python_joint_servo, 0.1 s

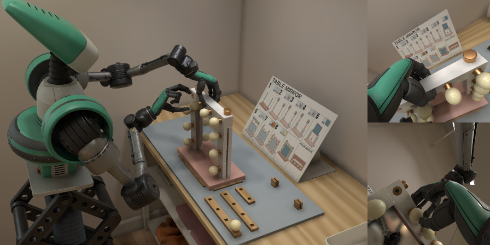R joints 36 9 -71 106 -82 -78 56, 490 47 307, 93 -34 -14, 24 27 93, 46, tips 15 16 125, 24 77 125, 6 77 126, -10 40 64, -21 39 59. L joints 76 22 -55 97 44 -91 62, 561 -1 301, 0 -19 -98, -100 0 0, 30, tips 16 -28 123, 20 -73 126, 4 -74 127, -12 -75 122, -27 -74 109. Torso joints 264. Base. Camera -106 -1275 1026, 35 80 -49, 91 -41 -2
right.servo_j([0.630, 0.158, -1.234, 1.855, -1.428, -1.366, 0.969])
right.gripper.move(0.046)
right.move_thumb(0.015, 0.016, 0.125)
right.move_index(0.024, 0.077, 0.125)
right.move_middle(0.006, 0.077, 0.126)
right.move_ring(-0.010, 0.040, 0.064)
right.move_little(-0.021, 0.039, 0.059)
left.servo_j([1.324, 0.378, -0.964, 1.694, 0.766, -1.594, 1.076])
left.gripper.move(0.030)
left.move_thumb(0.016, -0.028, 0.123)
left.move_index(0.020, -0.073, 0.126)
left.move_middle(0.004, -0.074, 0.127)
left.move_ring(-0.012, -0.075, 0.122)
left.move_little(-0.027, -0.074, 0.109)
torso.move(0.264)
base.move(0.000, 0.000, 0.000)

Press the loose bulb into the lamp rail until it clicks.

right.servo_j([0.665, 0.141, -1.219, 1.823, -1.398, -1.352, 0.973])
right.move_thumb(0.015, 0.015, 0.125)
right.move_index(0.024, 0.077, 0.126)
right.move_middle(0.006, 0.078, 0.126)
right.move_ring(-0.010, 0.040, 0.066)
left.servo_j([1.318, 0.382, -0.964, 1.712, 0.763, -1.604, 1.090])
left.gripper.move(0.015)
left.move_thumb(0.020, -0.057, 0.111)
left.move_index(0.020, -0.057, 0.122)
left.move_middle(0.004, -0.065, 0.124)
left.move_ring(-0.012, -0.071, 0.121)
left.move_little(-0.027, -0.073, 0.109)
